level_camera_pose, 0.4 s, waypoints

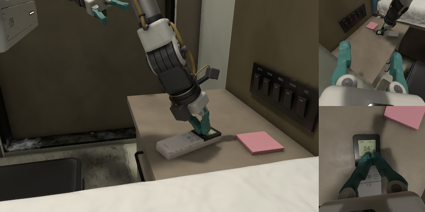R 102 297 555, 45 88 12, 68 -26 -69, 0. L -126 68 815, 74 33 -59, -67 37 -64, 72. Camera 334, 0 40 92, 100 -1 0
R526574389545588512568474431000 L469517454574533441433537436072

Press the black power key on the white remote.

R526576389546588512568474431000
